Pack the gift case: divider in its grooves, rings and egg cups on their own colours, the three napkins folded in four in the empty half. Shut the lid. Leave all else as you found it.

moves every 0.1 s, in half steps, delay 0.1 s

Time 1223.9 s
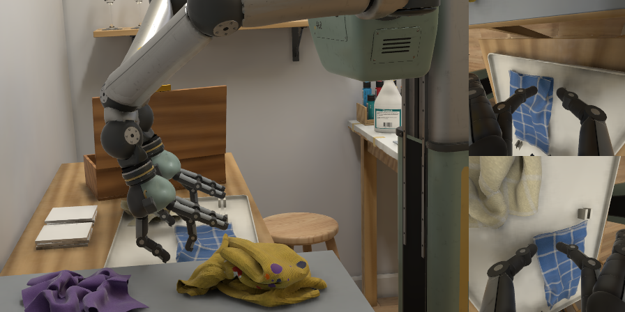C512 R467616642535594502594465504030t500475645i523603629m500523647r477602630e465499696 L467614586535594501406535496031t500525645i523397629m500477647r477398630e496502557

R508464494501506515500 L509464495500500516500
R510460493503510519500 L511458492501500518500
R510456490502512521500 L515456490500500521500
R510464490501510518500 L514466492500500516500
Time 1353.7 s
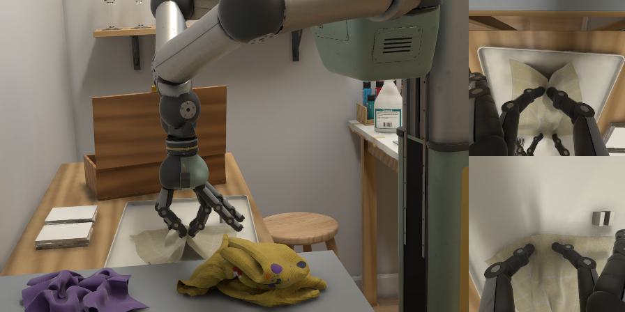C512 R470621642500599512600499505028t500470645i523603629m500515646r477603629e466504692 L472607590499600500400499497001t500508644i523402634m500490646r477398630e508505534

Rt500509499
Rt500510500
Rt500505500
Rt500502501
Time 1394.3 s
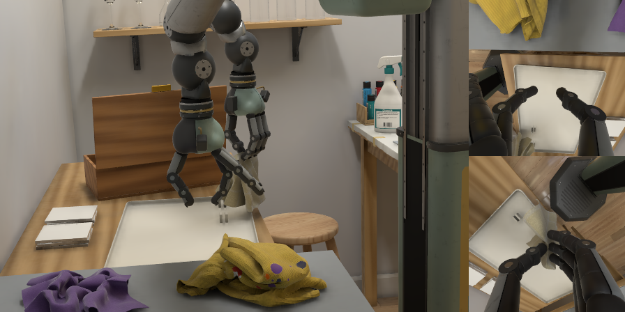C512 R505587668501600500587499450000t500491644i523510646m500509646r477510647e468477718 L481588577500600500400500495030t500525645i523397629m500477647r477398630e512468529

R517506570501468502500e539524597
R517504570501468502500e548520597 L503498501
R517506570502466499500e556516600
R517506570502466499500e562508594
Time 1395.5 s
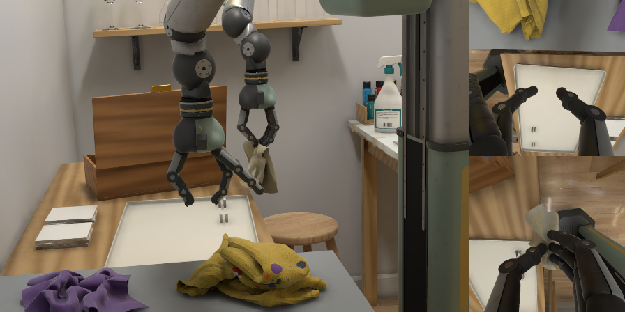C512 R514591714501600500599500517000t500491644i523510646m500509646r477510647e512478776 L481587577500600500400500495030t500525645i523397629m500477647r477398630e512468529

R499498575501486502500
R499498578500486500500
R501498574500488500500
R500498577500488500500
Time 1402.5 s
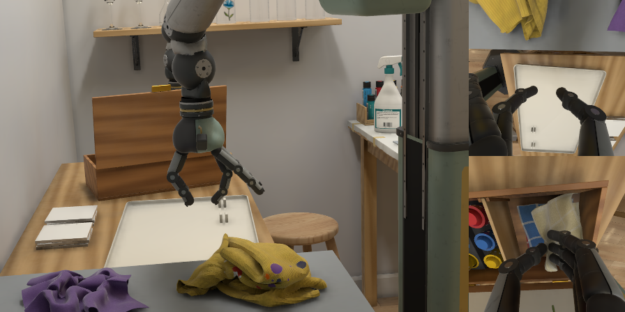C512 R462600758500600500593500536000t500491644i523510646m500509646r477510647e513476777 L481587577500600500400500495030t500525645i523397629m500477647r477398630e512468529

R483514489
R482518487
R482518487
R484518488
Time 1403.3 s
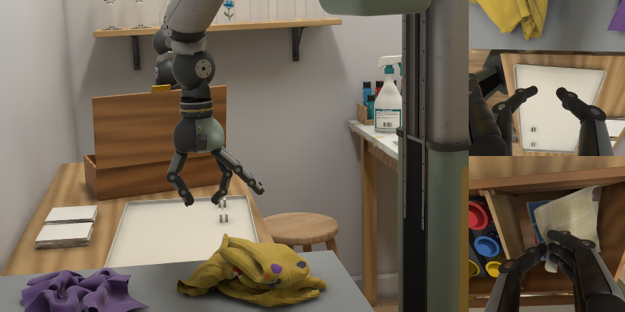C512 R455608754500600500593500536000t500491644i523510646m500509646r477510647e505481772 L481587577500600500400500495030t500525645i523397629m500477647r477398630e511468529

R495512496
R496508497
R499504498
hold
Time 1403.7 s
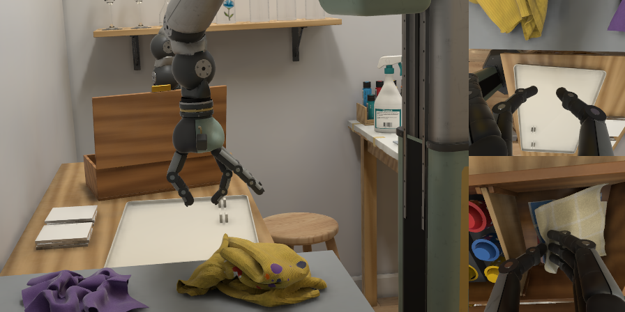C512 R454611753500600500593500536000t500491644i523510646m500509646r477510647e503483770 L481588577500600500400500495030t500525645i523397629m500477647r477398630e511468529

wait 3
R504496498t500495501i500501500m500502500r500502500
R504496500t500490501i500505500m500506500r500505500
R504496500t500486501i500508500m500511500r500508500
R504496500i500509500r500508500
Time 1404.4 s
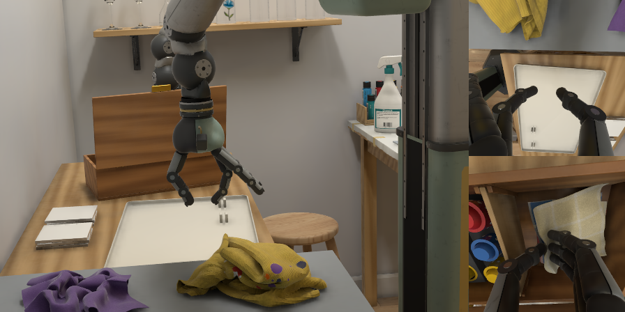C512 R454611753500600500593500536005t500488644i523511646m500511646r477511647e503483770 L481588577500600500400500495030t500525645i523397629m500477647r477398630e512468529

R504492500t500494500m500506500
R504486498t500498500
R504474498
R504462500
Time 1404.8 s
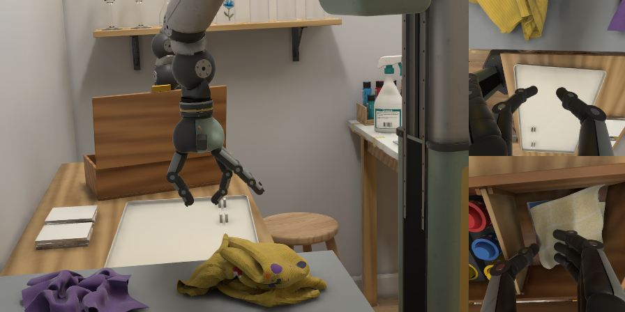C512 R455610753500600500593500536023t500478645i523519646m500520646r477519647e504483770 L481587577500600500400500495030t500525645i523397629m500477647r477398630e511468529

R509452504
R513444507
R522442511
R525444514
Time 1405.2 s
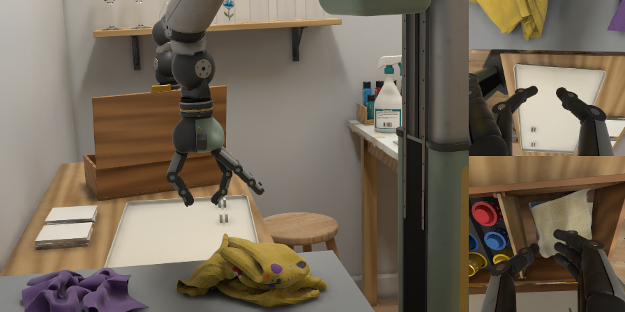C512 R456600754500600500593500536024t500478645i523520646m500520646r477519647e508478774 L481588577500600500400500495030t500525645i523397629m500477647r477398630e511468529

R530450513
R530456513
R521474509
hold
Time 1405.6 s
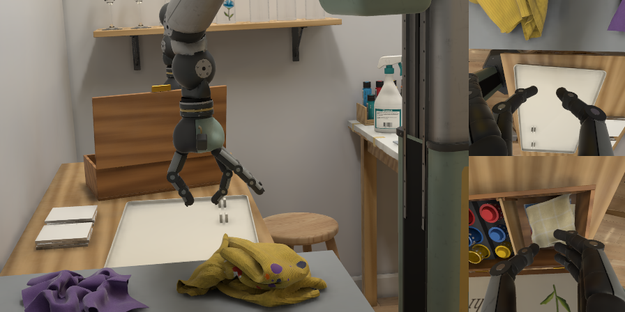C512 R462590758500600500593500536024t500478645i523520646m500520646r477519647e517473780 L481587577500600500400500495030t500525645i523397629m500477647r477398630e512468529

hold
hold
R504504498
R505512502500498500500
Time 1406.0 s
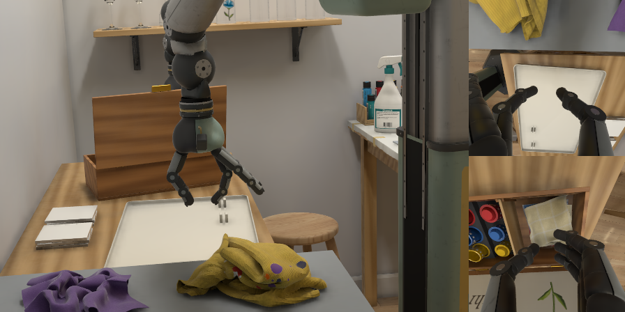C512 R462589758500600500593500536024t500478645i523520646m500520646r477519647e518473780 L481588577500600500400500495030t500525645i523397629m500477647r477398630e511468529

R506524503500494500500
R508534502500492500500
R510540502500492500500
R508540502500492500500
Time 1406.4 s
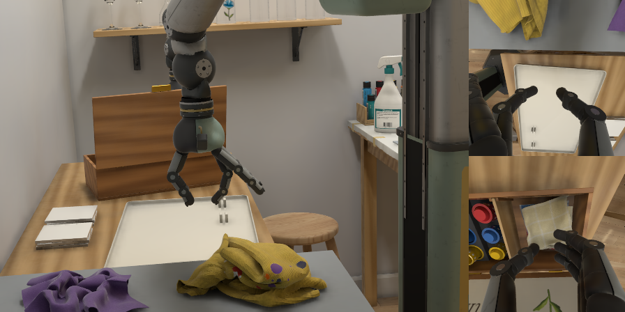C512 R463594759500600500592500539024t500478645i523520646m500520646r477519647e517474779 L481587577500600500400500495030t500525645i523397629m500477647r477398630e511468529

R508540502500492500500
R506536503501494502500
R505530502501496502500
R504526500e484510491
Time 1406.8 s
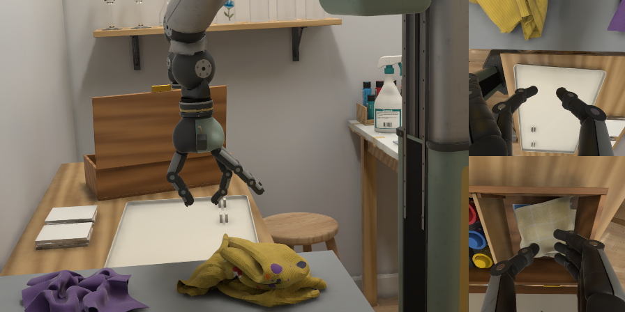C512 R464603760501600500590500544024t500478645i523520646m500520646r477519647e514477778 L481588577500600500400500495030t500525645i523397629m500477647r477398630e511468529

R504522498e484506491
R502518499
R504518498
R504518498
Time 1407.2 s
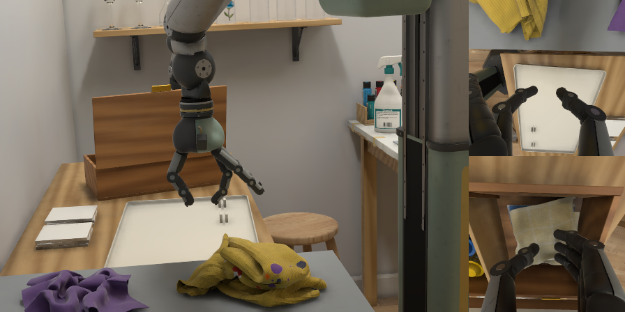C512 R465608760500600500589500545024t500478645i523520646m500520646r477519647e511479776 L481587577500600500400500495030t500525645i523397629m500477647r477398630e512468529

R502512499
R502508499
hold
hold
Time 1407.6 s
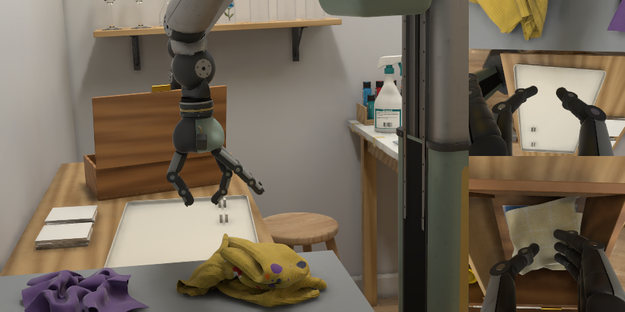C512 R465612760500600500589500545024t500478645i523520646m500520646r477519647e510481775 L481587577500600500400500495030t500525645i523397629m500477647r477398630e512468529

hold
hold
R502504499
R501510497
R501510497
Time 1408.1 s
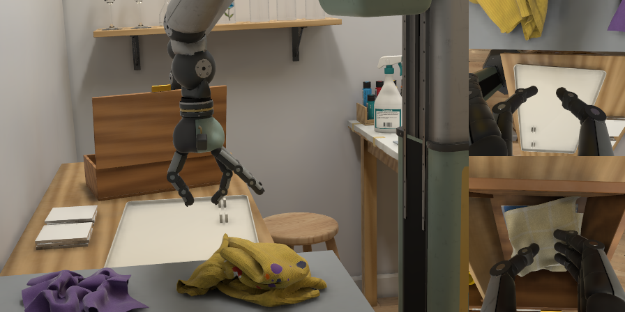C512 R465613760500600500589500545024t500478645i523520646m500520646r477519647e509481775 L481587577500600500400500495030t500525645i523397629m500477647r477398630e512468529

R502506499500502500500
R505504497500504500500
R506500494500506500500
R505498493500508500500
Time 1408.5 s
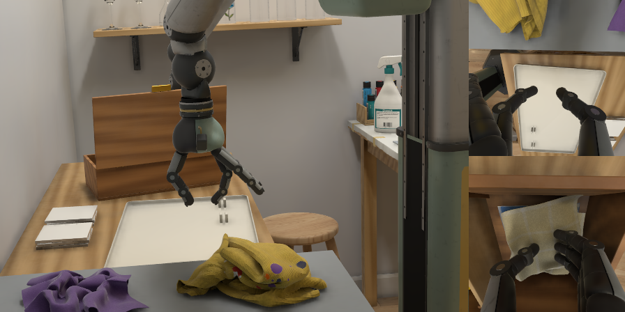C512 R465615759500600500590500543024t500478645i523520646m500520646r477519647e508482774 L481588577500600500400500495030t500525645i523397629m500477647r477398630e512468529

R503498494500508500500
R503498494500510500500
R503498494500510500500
R504498495501506502500
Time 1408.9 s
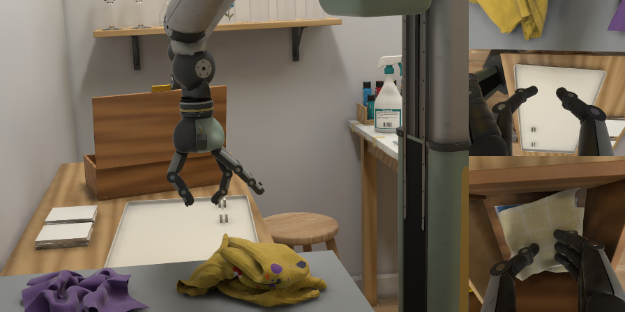C512 R465615758501600500593500537024t500478645i523520646m500520646r477519647e508483774 L481587577500600500400500495030t500525645i523397629m500477647r477398630e512468529

R504498495501504502500
hold
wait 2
R502500499
R502502499500502500500
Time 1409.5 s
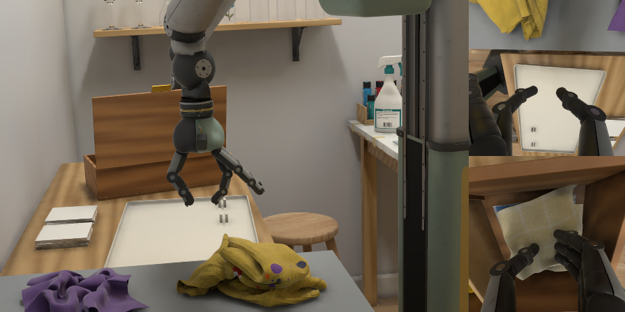C512 R466615758500600500594500534024t500478645i523520646m500520646r477519647e509483774 L481587577500600500400500495030t500525645i523397629m500477647r477398630e512468529

R503500496500504500500
R503498496500506500500
R504498495500506500500
R504498495500506500500
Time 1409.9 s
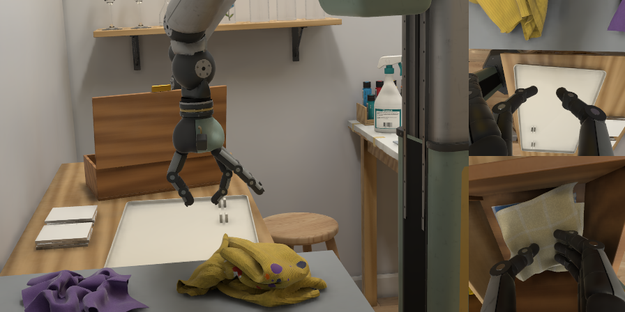C512 R466615757500600500595500532024t500478645i523520646m500520646r477519647e509483774 L481587577500600500400500495030t500525645i523397629m500477647r477398630e512468529

R503498494500506500500
R503498496500504500500
hold
R502498499500502500500
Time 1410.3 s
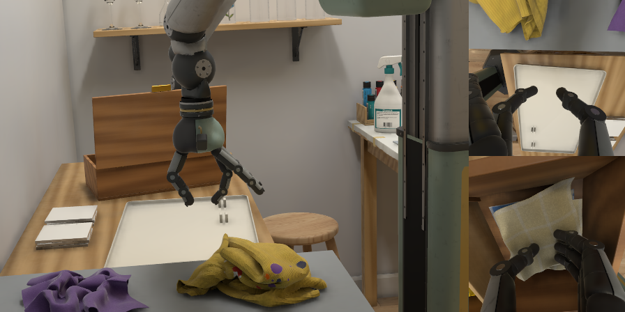C512 R466615757500600500596500528024t500478645i523520646m500520646r477519647e508483774 L481587577500600500400500495030t500525645i523397629m500477647r477398630e512468529

hold
hold
R503498496500502500500
R503498496500504500500
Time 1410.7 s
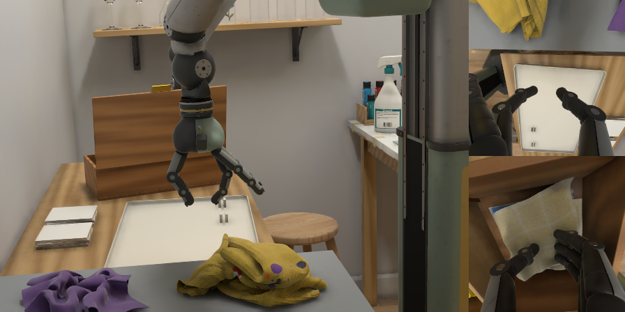C512 R466616757500600500596500527024t500478645i523520646m500520646r477519647e508483774 L481587577500600500400500495030t500525645i523397629m500477647r477398630e512468529

R504498495500506500500
R503498494501508502500
R503498494501508502500
R503498494500508500500
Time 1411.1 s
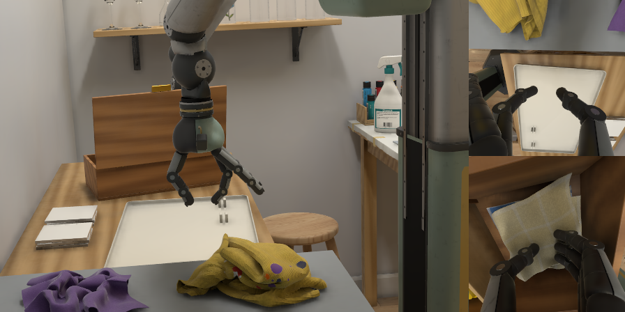C512 R466616756500600500597500523024t500478645i523520646m500520646r477519647e509483774 L481588577500600500400500495030t500525645i523397629m500477647r477398630e512468529

R503498494500508500500
R502498495500506500500
hold
hold
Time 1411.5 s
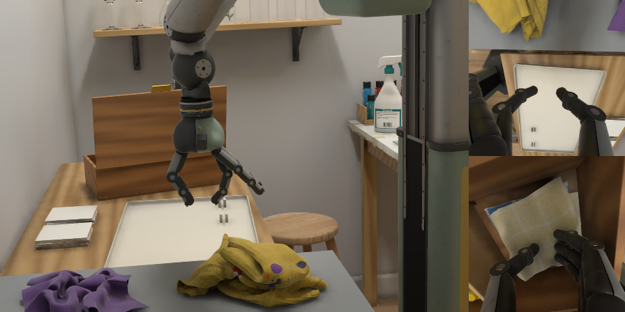C512 R466616755500600500598500517024t500478645i523520646m500520646r477519647e508484773 L481587577500600500400500495030t500525645i523397629m500477647r477398630e512468529

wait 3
R503498496500504500500
R503498494500506500500
R503498494500506500500
R503496496500506500500
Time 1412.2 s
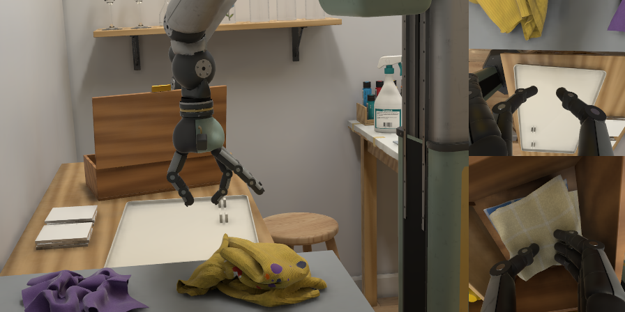C512 R467616754500600500599500515024t500478645i523520646m500520646r477519647e508484773 L481587577500600500400500495030t500525645i523397629m500477647r477398630e512468529

R503496496500506500500
hold
R502492499
R502484499
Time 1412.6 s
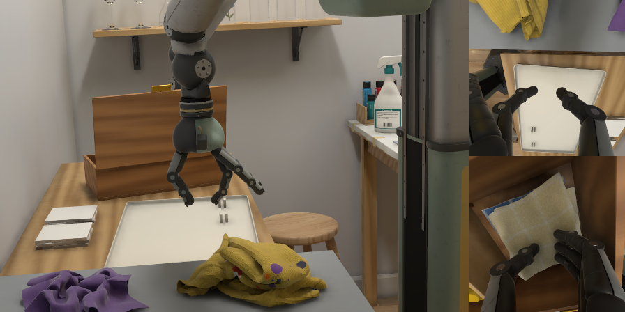C512 R467616754501600500599499511024t500478645i523520646m500520646r477519647e508484773 L481587577500600500400500495030t500525645i523397629m500477647r477398630e512468529

R502474499
R502470499
R502480499
hold
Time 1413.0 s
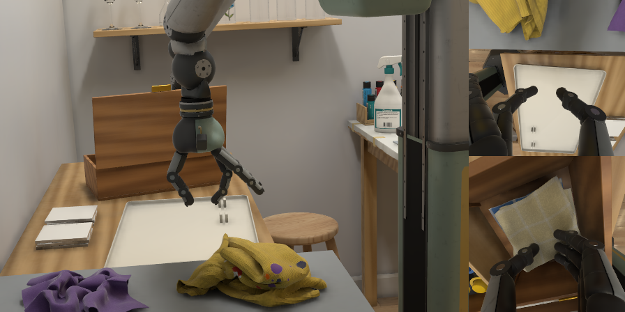C512 R467611754500600500599500511024t500478645i523520646m500520646r477519647e510481775 L481587577500600500400500495030t500525645i523397629m500477647r477398630e512468529

hold
hold
R502488499
R503476501500498500500
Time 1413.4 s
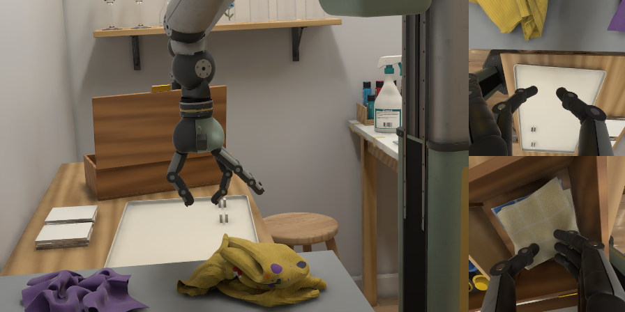C512 R466611754501600500599499511024t500478645i523520646m500520646r477519647e510481775 L481588577500600500400500495030t500525645i523397629m500477647r477398630e512468529

R501462502501496502500
R500450504501494502500
R495448507500490500500
R491448514499486498500
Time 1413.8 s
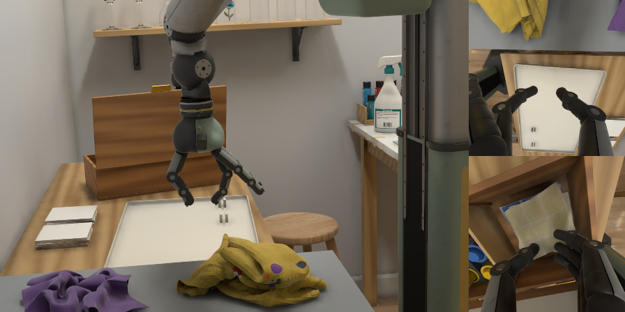C512 R466603754500600500599500514024t500478645i523520646m500520646r477519647e514478778 L481587577500600500400500495030t500525645i523397629m500477647r477398630e512468529

R488452520499484498500
R487452523500482500500
R487454523500482500500
R488456520500484500500
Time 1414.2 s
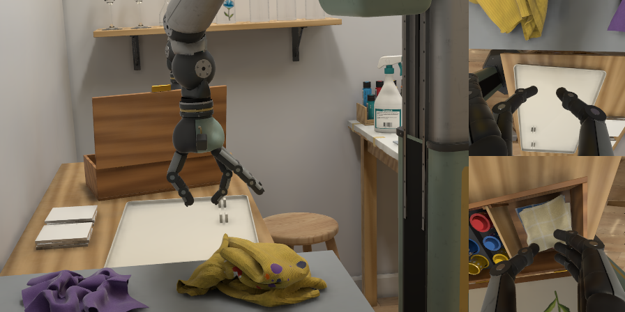C512 R463593759500600500597500525024t500478645i523520646m500520646r477519647e518474780 L481588577500600500400500495030t500525645i523397629m500477647r477398630e512468529

R491466516500488500500
R495476512500492500500
R497486504
R500496500502498499500
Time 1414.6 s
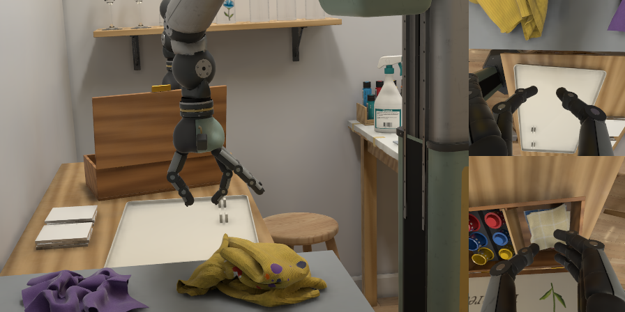C512 R461586762500600499594500535024t500478645i523520646m500520646r477519647e520472781 L481587577500600500400500495030t500525645i523397629m500477647r477398630e512468529

hold
R504498498
Rt500498500i500502500m500502500r500502500
R503492496498504501500t500495500i500505500m500505500r500506500
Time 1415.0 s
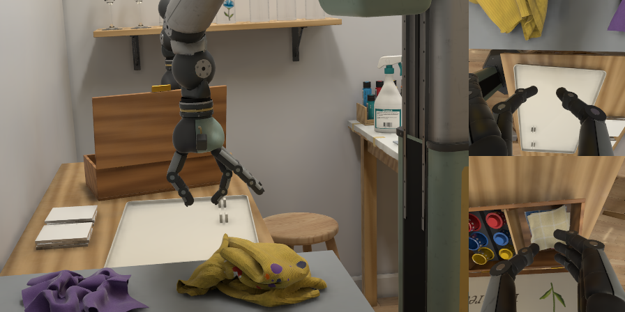C512 R460586763501600500593499536024t500478645i523520646m500520646r477519647e519472781 L481588577500600500400500495030t500525645i523397629m500477647r477398630e512468529

R500486496498510501500
R498476496497518499500
R497466495494524497500i500502500
R496460493494528497500
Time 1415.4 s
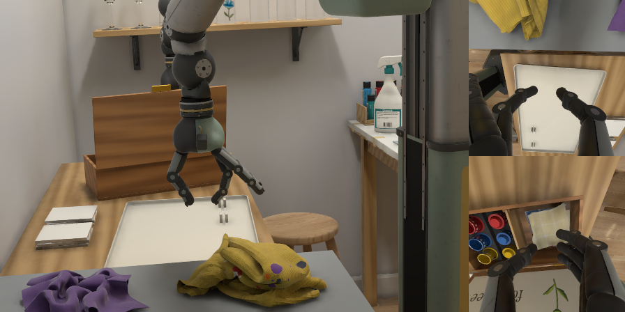C512 R460583762501600498596500529032t500474645i523524646m500524646r477524647e520472781 L481587577500600500400500495030t500525645i523397629m500477647r477398630e512468529

R495460491494532497500
R497460490493532495500
R498460492493530495500
R495458491494530497500
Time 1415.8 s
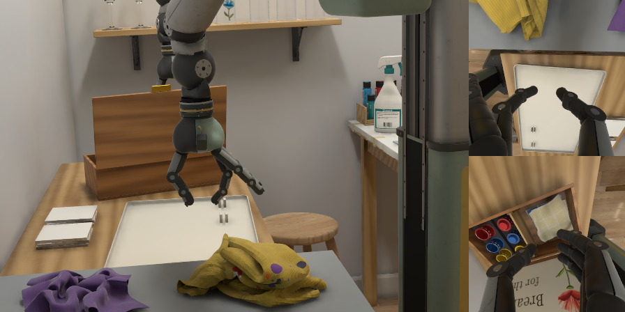C512 R459575761503600493600498506033t500474645i523525647m500525646r477525647e521470781 L481587577500600500400500495030t500525645i523397629m500477647r477398630e512468529

R495458491494532497500
R497460490494532497500
R498460492494530497500
R498460492491530496500
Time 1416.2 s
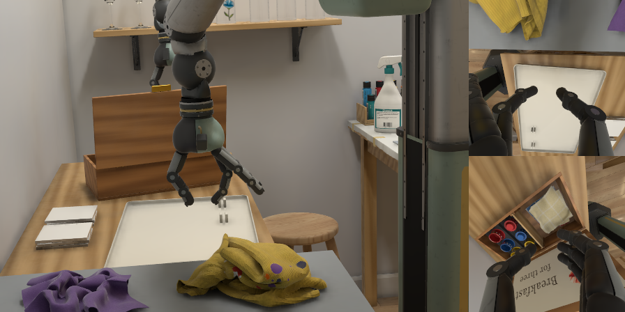C512 R457566759503599487598495483033t500474645i523525647m500525646r477525647e523469782 L481588577500600500400500495030t500525645i523397629m500477647r477398630e512468529

R495460491491530496500
R495460487493530495500
R496464480493530495500
R496466471493532495500
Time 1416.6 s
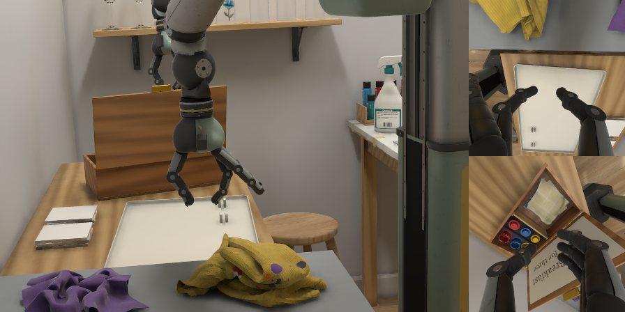C512 R456558757503598481592490461034t500474645i523525647m500525646r477525647e524468783 L481587577500600500400500495030t500525645i523397629m500477647r477398630e512468529

R496468463493532495500
R495468462493530495500
R494470463492528493500
R495470462492530493500
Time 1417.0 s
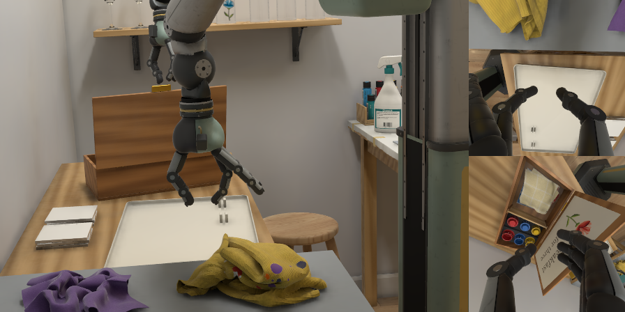C512 R454551750501597476580484441034t500474645i523525647m500525646r477525647e524467783 L481588577500600500400500495030t500525645i523397629m500477647r477398630e512468529

R494470460492530493500
R496470459493530495500
R496472459493530495500
R499478455493528495500
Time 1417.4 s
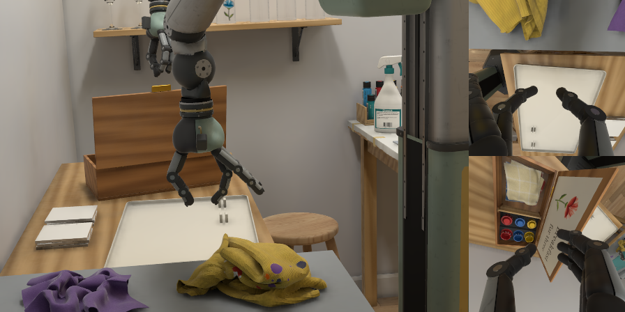C512 R453545742500595470563477426034t500474645i523525647m500525646r477525647e523467782 L481588577500600500400500495030t500525645i523397629m500477647r477398630e512468529

R501484447493524495500
R506492440493522495500
R509498436493520495500
R509500436493520495500
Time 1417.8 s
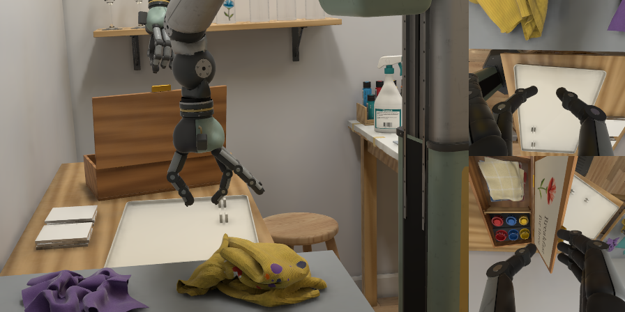C512 R452542731498594466547471417034t500474645i523525647m500525646r477525647e522467782 L481587577500600500400500495030t500525645i523397629m500477647r477398630e512468529

R510500442495518496500
R509500457496512497500e489496497
R505500472497508499500e492496498
R504498486e495498498
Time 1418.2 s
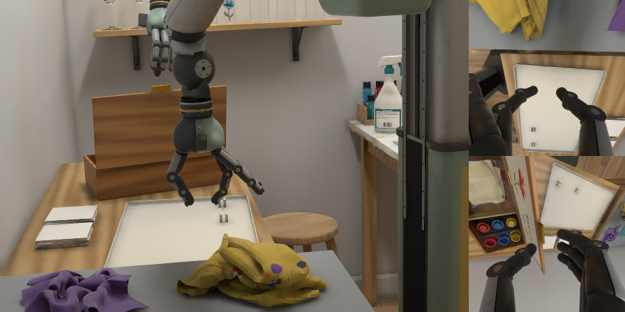C512 R454543719496593463535466413034t500474645i523525647m500525646r477525647e521467781 L481587577500600500400500495030t500525645i523397629m500477647r477398630e511467529

R504498495e496502500
Re496502500
hold
R502500499
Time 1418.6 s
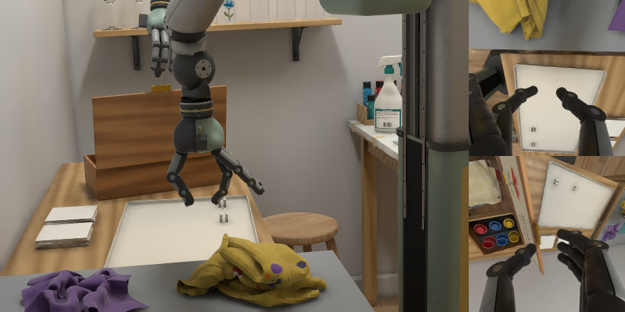C512 R454543717496592462533466412034t500474645i523525647m500525646r477525647e521467781 L481588577500600500400500495030t500525645i523397629m500477647r477398630e511468529

R501508497
R500518496
R499528498
R499536503
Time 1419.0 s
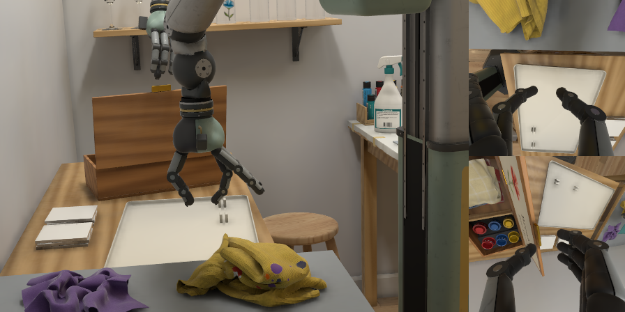C512 R454545717496592462534466412034t500474645i523525647m500525646r477525647e520467781 L481587577500600500400500495030t500525645i523397629m500477647r477398630e511468529

R501540506
R501542506500500500500
R500540504
R500534504
